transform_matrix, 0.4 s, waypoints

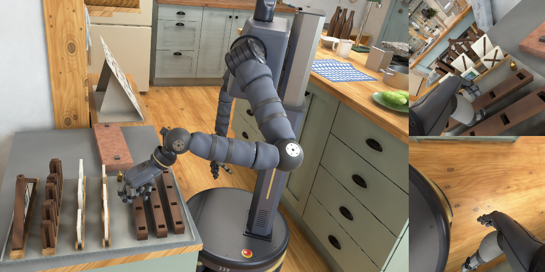R 121 -309 288, -65 17 -74, 69 -29 -67, 96, tips 15 -12 123, 21 106 124, 4 106 125, -13 107 122, -28 104 102. L 287 559 742, 0 0 -100, -88 -48 0, 30, tips 15 -24 124, 24 -70 125, 6 -69 125, -10 -40 66, -22 -39 60. Base. Camera -10 1325 1413, 14 -87 -48, -97 -22 12
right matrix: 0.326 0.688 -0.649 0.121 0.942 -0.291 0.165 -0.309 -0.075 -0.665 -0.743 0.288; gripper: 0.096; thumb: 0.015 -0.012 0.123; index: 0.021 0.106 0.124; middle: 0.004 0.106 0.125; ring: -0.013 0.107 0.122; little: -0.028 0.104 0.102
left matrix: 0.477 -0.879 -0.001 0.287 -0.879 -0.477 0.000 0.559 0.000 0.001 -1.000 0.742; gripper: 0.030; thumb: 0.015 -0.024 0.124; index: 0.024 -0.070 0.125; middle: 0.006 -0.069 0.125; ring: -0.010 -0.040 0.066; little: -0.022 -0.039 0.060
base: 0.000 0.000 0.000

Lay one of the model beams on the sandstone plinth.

left matrix: 0.476 -0.879 0.000 0.287 -0.879 -0.476 0.001 0.558 0.000 -0.001 -1.000 0.732; gripper: 0.010; thumb: 0.016 -0.032 0.123; index: 0.024 -0.063 0.125; middle: 0.006 -0.063 0.125; ring: -0.011 -0.040 0.066; little: -0.021 -0.039 0.060
base: 0.000 0.000 -0.001
